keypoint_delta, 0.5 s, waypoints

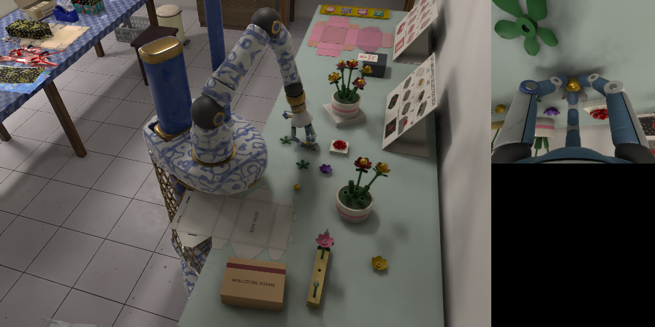R 208 1067 1186, 24 93 -26, 95 -18 26, 20, tips 0 -18 146, 15 9 146, -15 9 147. Base. Camera 1085, -3 70 71, 100 5 0

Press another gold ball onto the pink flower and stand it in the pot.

R491493513516497501487501493t500503499i497497498m503498498 B500500500
